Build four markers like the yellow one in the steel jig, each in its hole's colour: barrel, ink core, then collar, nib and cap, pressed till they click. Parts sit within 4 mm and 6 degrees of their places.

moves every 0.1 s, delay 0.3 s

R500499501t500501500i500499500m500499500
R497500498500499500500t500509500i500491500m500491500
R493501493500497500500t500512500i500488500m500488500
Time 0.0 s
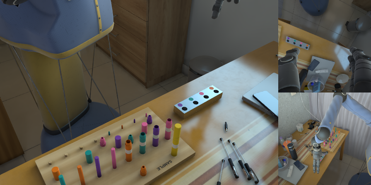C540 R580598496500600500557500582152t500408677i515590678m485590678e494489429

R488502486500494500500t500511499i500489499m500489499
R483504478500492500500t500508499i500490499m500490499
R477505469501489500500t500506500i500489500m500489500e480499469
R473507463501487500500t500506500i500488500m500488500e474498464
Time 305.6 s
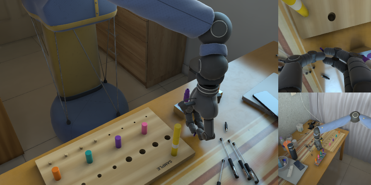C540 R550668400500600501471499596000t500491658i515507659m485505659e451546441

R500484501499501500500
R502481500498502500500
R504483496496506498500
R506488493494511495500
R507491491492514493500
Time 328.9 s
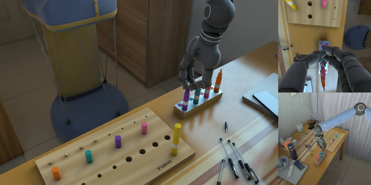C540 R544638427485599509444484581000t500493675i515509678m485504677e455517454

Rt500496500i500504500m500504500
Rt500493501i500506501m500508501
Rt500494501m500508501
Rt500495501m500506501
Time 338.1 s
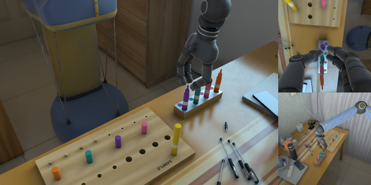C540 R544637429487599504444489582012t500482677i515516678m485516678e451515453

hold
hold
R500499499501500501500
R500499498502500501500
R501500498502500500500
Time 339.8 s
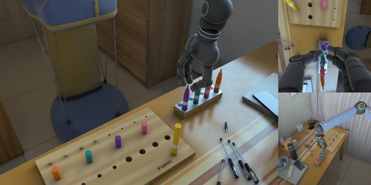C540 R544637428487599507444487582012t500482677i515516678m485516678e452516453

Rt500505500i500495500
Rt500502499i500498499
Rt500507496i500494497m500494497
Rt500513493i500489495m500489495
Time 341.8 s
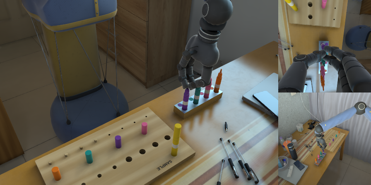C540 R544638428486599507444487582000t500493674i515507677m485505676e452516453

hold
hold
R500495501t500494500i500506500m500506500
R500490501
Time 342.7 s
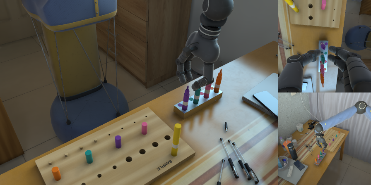C540 R544634428487599507444487582023t500476677i515522678m485521678e451514454

R459498471
R457501470500500499500
R457502470
R456503470500500499500
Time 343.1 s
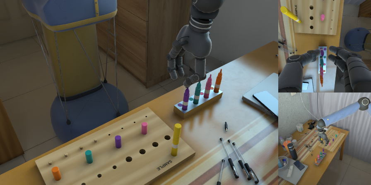C540 R533627420487599506444487582024t500476677i515523678m485522678e442507451

R457505470499500499500e461510477
R456506470499500499500e460512477
R456506470499500499500
R457506471499500498500
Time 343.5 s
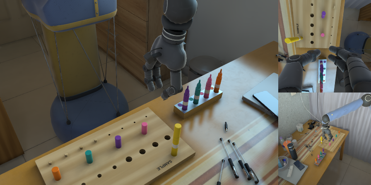C540 R515628406488599507443488582024t500476677i515523678m485522678e425506442

R457506471
R457506470499500499500e463517483
R457507470499500499500
R456509470500500498500
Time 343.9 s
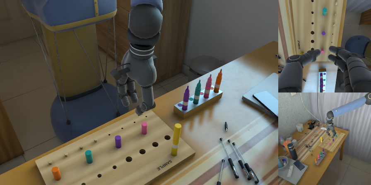C540 R496632393491599505443491582024t500476677i515523678m485522678e407509433

R457509471
R458509471499501499500
R458510471e469521489
R458512471499500499500e470524489
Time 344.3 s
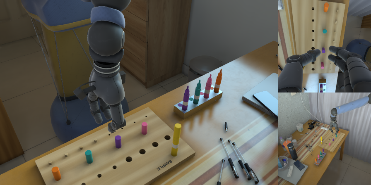C540 R477635379494600505443492582024t500476677i515523678m485522678e390514427

R459515472
R465515476
R472515481499500500500
R482515488e491520493
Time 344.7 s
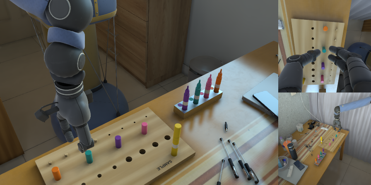C540 R458641366496600505443494582024t500476677i515523678m485522678e375521424

R490513494e494521493
R496509498e498516495
R499504500e501510497
R501500502
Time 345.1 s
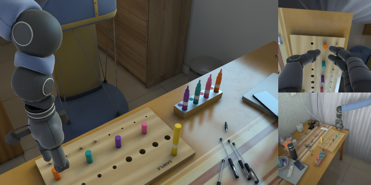C540 R446648357496600505443494582024t500476677i515523678m485522678e368527421

R500500502
hold
hold
hold
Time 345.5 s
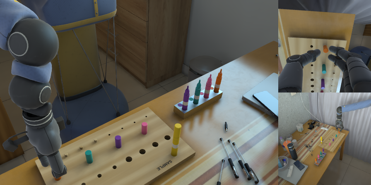C540 R445651356496600504443494582024t500476677i515523678m485522678e367530420

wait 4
R501498501
hold
hold
hold
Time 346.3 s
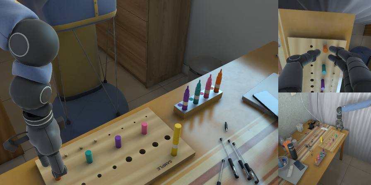C540 R445651356496600504443494582024t500476677i515523678m485522678e367530420

R500503502
R500508502
R500513502
R500514501
R500512502
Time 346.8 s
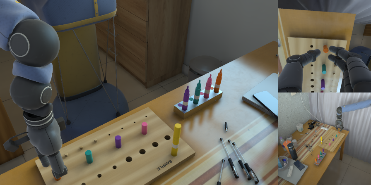C540 R445652356496600504443494582024t500476677i515523678m485522678e367531420

R500508502t500504500i500495500m500496500
R500505502t500505500m500495500
Rt500505500i500495500m500495500
R500499501t500505500i500495500m500495500
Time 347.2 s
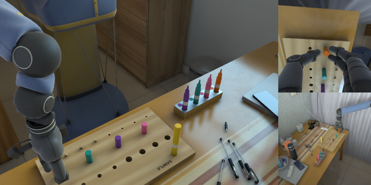C540 R445658356496600504443494582024t500476677i515523678m485522678e367534419

Rt500505500i500495500m500495500
Rt500504499i500497499m500497499
Rt500515493i500488495m500489495
Rt500524487i500481491m500481491
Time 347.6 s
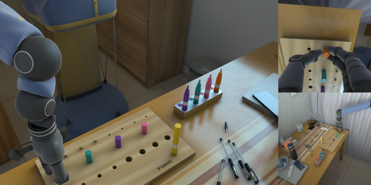C540 R445660356496600504443494582013t500482677i515517678m485517678e367535419

R500495501m500483492
R501489502i500482492m500483493
R504480504t500522489i500479491m500483493
R509472508t500523488i500477490
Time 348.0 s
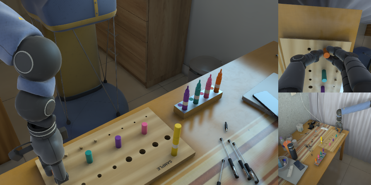C540 R445660356496600504443494582005t500486675i515514677m485513677e367535419

R520470516i500476489m500487494
R532471523t500519491i500478490m500498500e519486504
R539476529t500516492i500479490m500503502e525488504
R542479531t500513494i500481492m500505503e526492503
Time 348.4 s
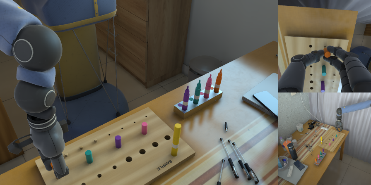C540 R447653357496600504443495582000t500490674i515516679m485503673e367532420

R542482532t500510495i500481492m500505503e527494503
R542483532t500509496i500482492m500506503e528494503
R543484532t500508497i500483493m500507503e530495504
R544485532t500507497e532497504
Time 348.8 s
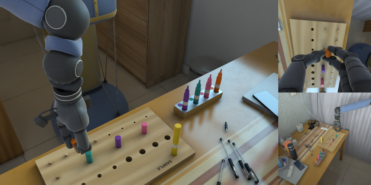C540 R462643369496600504443495582000t500491674i515518679m485503673e375525422

R544487533i500484493m500508504e532497505
R544487533t500506497m500509504e533497506
R544487533t500505498i500485493m500510504e534498507
R544488532t500504498m500510504e538492511
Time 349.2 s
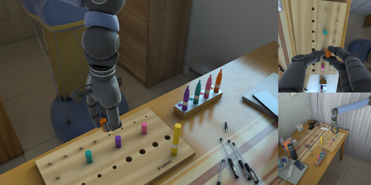C540 R480637382496600504443495582000t500490674i515518679m485503674e387522424

R544489532m500510504e540485516
R544488533e539490515
R544488533t500505498i500483493e537497513
R544490533t500506498m500509504e537501513
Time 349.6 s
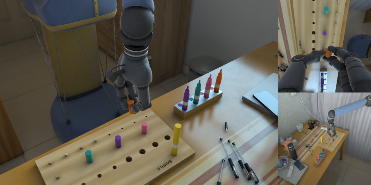C540 R499632395496600504443494582000t500490674i515518679m485504674e401518428

R544491532t500506497i500482492e538502514
R544490533m500510504e539502516
R544490533t500505497e541495522
R544491533t500505498i500483493e542491527
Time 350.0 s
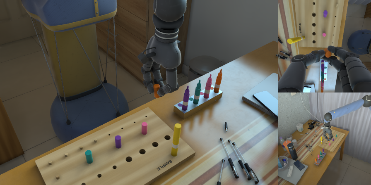C540 R518628409496600504443494582000t500490674i515518679m485504674e418514435

R544491533i500482492e542496526
R544493534t500507497i500481491m500509504
R544494533m500510504
R544496533
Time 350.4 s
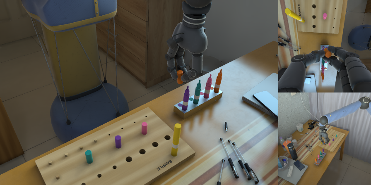C540 R537624423496600504443494582000t500490674i515518679m485504674e435511444

R544498532i500481492
R543500532
R539504529
R532508525
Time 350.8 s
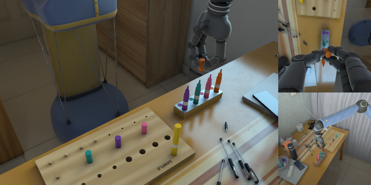C540 R556622437496600504443494582000t500490674i515518678m485504674e452513455

R521512516
R511514509
R503510504
R500505501
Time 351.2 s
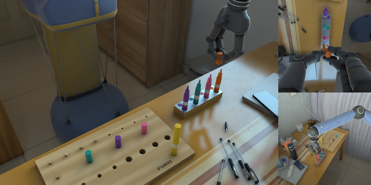C540 R573624449496600504443494582000t500490674i515518678m485504674e468518466

R499501500
R499501501
hold
hold
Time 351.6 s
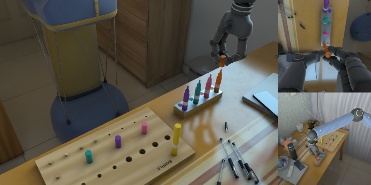C540 R576629451496600504443494582000t500490674i515518678m485504674e471521468

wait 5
R499500501
hold
R499499501
hold
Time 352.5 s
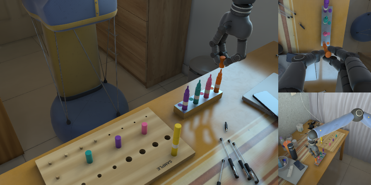C540 R576630451496600504443494582000t500490674i515518678m485504674e471522467

hold
R500500500499500502500
R501500500499500505500e522505524
R502501500499500507500
R503500501498500507500e534510538
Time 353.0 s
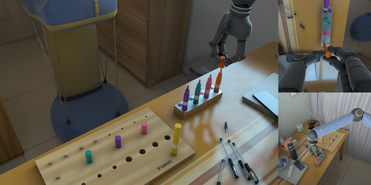C540 R576630451496600504443494582000t500490674i515518678m485504674e470522467

R503500501498500506500
R501500500t500506498e520507523
R500501500499500501500
R498503501
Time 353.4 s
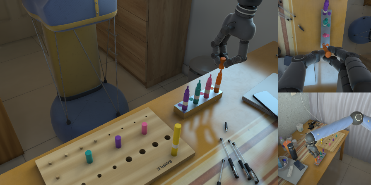C540 R577631450487599503444490582000t500490674i515518678m485504674e480523478

R498505501
R499507500t500505498i500483493
R500507501t500504498
R499507501i500484493m500511504
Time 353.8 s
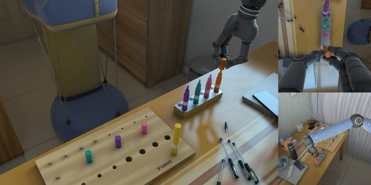C540 R577632450484599502444490582000t500490675i515518678m485504674e484524483

R498507501t500503498
R498508501
R499508501t500504498i500483493
R500507501t500507497i500481492m500510504
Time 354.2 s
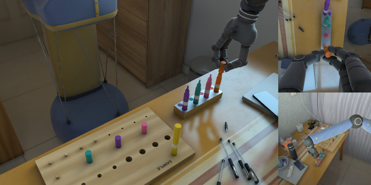C540 R577635450484599502444490582000t500490675i515518678m485504674e484526482

R499507501t500508496i500480491m500509504
R499507502i500479491
R499507501
R499508501t500508497
